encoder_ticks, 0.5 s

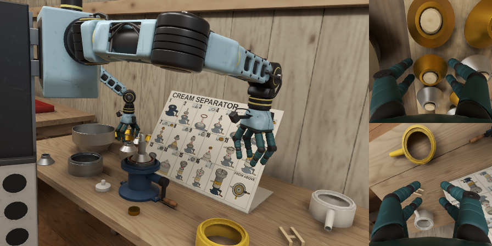R joints 97 77 -105 98 91 -81 -69, 451 -414 230, 0 0 -100, 0 100 0, 37, tips 19 -26 132, 19 27 131, -19 26 131, -19 -25 131. L joints 59 76 -96 92 -100 54 43, 391 438 38, 0 0 -100, 92 40 0, 66, tips 19 41 131, 19 -41 131, -19 -41 131, -19 41 131. Torso joints 745. Base. Camera -76 -939 473, 49 84 -22, 87 -49 9
3153,2926,850,3168,3078,1123,1261,37,19,-26,132,19,27,131,-19,26,131,-19,-25,131,2718,2909,955,3090,910,2662,2539,66,19,41,131,19,-41,131,-19,-41,131,-19,41,131,745,0,0,2048

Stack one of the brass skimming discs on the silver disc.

3153,2926,850,3168,3078,1122,1261,37,19,-26,132,19,26,131,-19,26,131,-19,-26,131,2719,2908,953,3091,906,2663,2548,56,19,36,131,19,-36,131,-19,-36,131,-19,36,131,745,0,0,2048
